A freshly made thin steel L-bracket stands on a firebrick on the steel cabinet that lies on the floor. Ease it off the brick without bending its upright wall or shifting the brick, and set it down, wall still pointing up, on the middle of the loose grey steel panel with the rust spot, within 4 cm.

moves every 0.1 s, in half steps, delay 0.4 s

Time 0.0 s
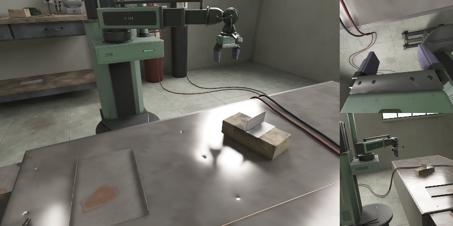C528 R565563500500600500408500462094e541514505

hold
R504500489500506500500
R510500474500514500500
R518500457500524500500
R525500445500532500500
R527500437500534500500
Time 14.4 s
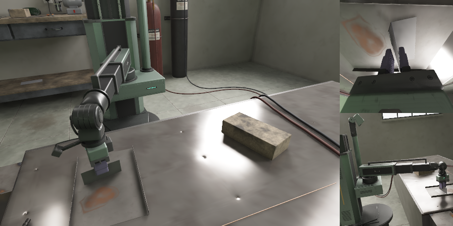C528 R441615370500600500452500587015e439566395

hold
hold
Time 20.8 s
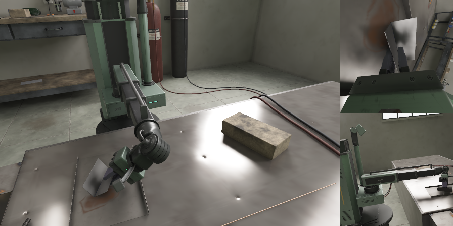C528 R447618365420560506440420504013e478589386

R517500498
R519500499
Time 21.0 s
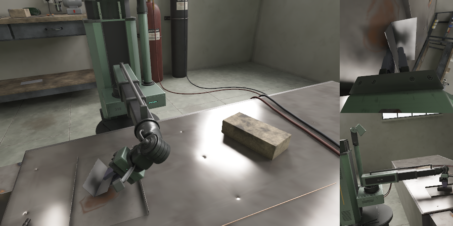C528 R447618365420560506440420504013e478589386

R519500499
R522500499
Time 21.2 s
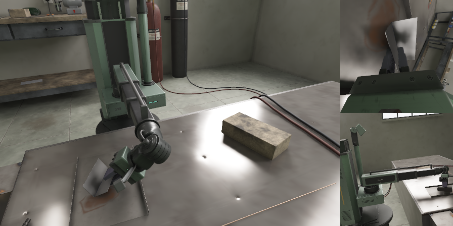C528 R448618365420560506440420504013e479589386

R524500498
R523500500
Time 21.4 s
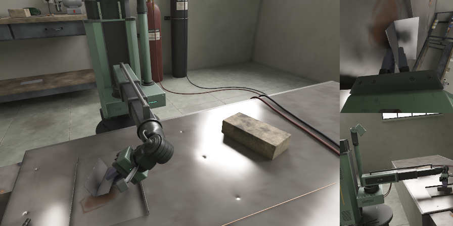C528 R450618365420560506440420504013e481589386

R519500499
R514502499
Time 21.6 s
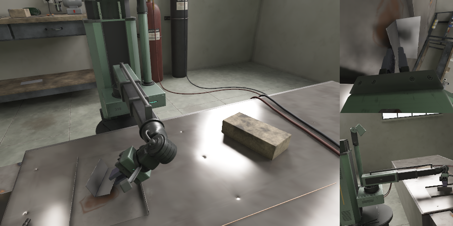C528 R453618365420560506440420504013e483589386

hold
R503500499
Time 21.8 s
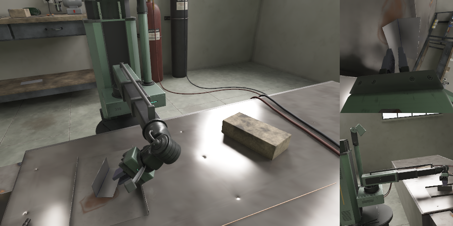C528 R456618365420560506440420504013e485589385

hold
hold
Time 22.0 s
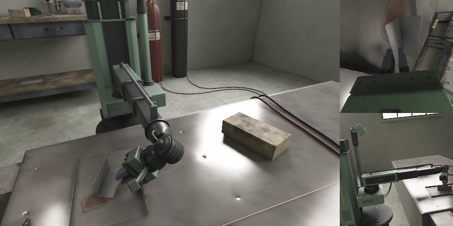C528 R457618365420560506440420504013e487589385

hold
R498492499e499492502
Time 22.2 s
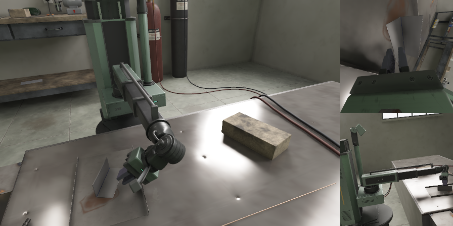C528 R457618365420560506440420504013e487589385

R500478500e499478502
R500462500e500464500
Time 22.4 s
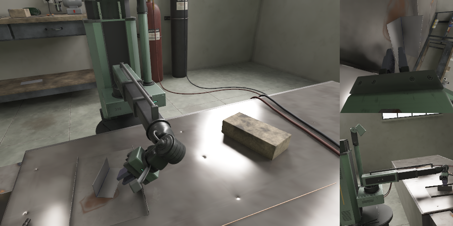C528 R458618365420560506440420504013e487589385

R500450500e502458501
R500444500e502456501
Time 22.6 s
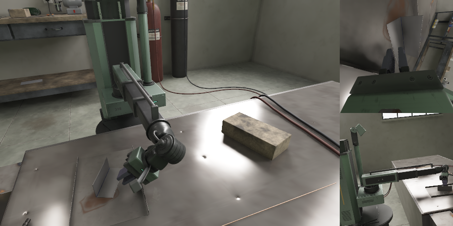C528 R457618364420560506440420504013e487588385

R500446500e502456501
R500448500e502458501
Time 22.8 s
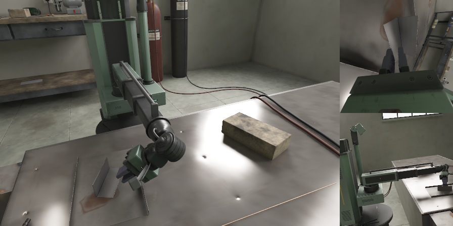C528 R457614365420560506440420504013e487584385

R500450500e502458501
R500452500e499458502
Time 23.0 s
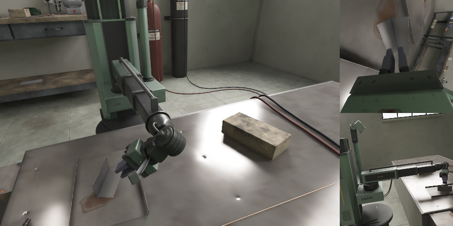C528 R457608365420559506441419504013e487579385

R500452500e499458502
R500460500e497458501
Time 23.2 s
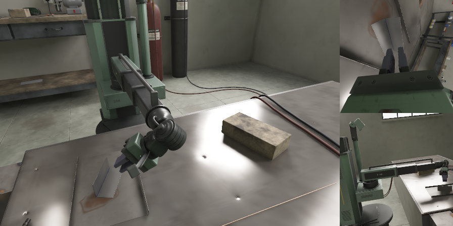C528 R457603364419559506441419504013e488574385

R500474500e496468502
hold
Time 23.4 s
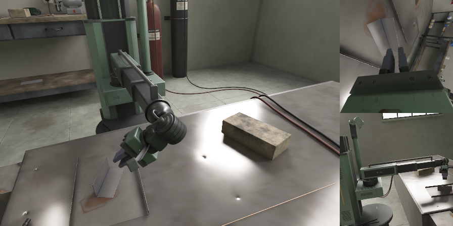C528 R457598364419559506441419504013e488569385

hold
R500502500500500500537
